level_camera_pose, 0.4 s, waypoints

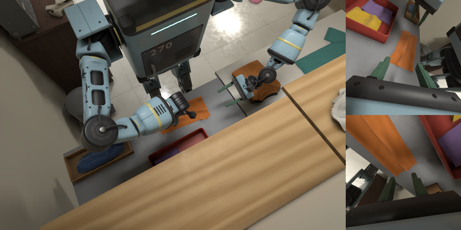R -79 924 356, -28 96 9, 1 10 -100, 41. L 188 910 447, -81 54 -24, -44 -29 85, 65. Base. Camera 1045, -5 93 37, 100 6 0
R480731339472596509501510400041 L547727362419554476456471585065 B500500500

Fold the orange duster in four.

R493735352485599506456498410041 L553717364416540464455482587065
